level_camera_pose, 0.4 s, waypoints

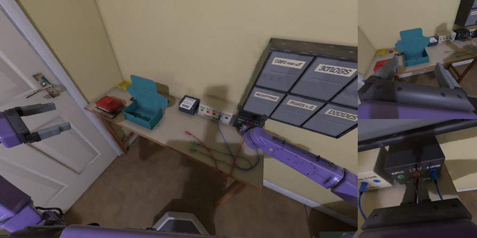R 398 538 438, 37 57 73, 89 0 -45, 10. L -409 290 286, 54 32 77, 73 28 -63, 94. Base. Camera 1387, 0 73 69, 100 0 0
R599634359537557573589500455010 L398572321554532577573528437094 B500500500

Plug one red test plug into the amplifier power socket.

R601634363537557573589500455000
